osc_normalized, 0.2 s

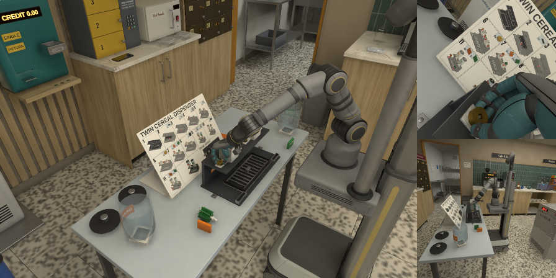R 418 369 156, -2 0 -100, 99 12 -2, 15, tips 10 24 104, 20 53 106, 5 52 105. Base. Camera -77 1111 887, 49 -66 -57, -81 -59 -1

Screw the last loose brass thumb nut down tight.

[-0.001, 0.002, 0.002, 0.007, -0.004, -0.250, 0.98, 0.000, -0.044, 0.021, 0.005, 0.027, 0.013, 0.000, 0.026, 0.013, 0.000, 0.000, 0.000]
